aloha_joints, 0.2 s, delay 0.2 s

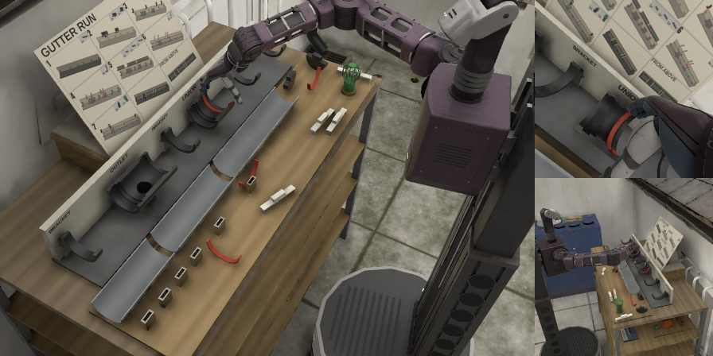R joints 95 34 -104 79 70 -62 65, 626 -146 121, -11 8 -99, 97 -20 -12, 81, tips 13 -18 100, 17 96 100, 3 97 101, -10 97 98, -23 94 81. Torso joints 677. Base. Camera 187 924 1116, 18 -63 -75, -96 -29 2
[1.652, 0.589, -1.813, 1.374, 1.223, -1.082, 1.141, 1.00, 0.013, -0.018, 0.100, 0.017, 0.096, 0.100, 0.003, 0.097, 0.101, -0.010, 0.097, 0.098, -0.023, 0.094, 0.081, 0.677, 0.000, 0.000, 0.000]

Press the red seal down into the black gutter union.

[1.589, 0.632, -1.783, 1.412, 1.319, -1.078, 1.114, 1.00, 0.013, -0.018, 0.100, 0.017, 0.096, 0.100, 0.003, 0.097, 0.102, -0.010, 0.097, 0.098, -0.023, 0.094, 0.081, 0.677, 0.000, 0.000, 0.000]
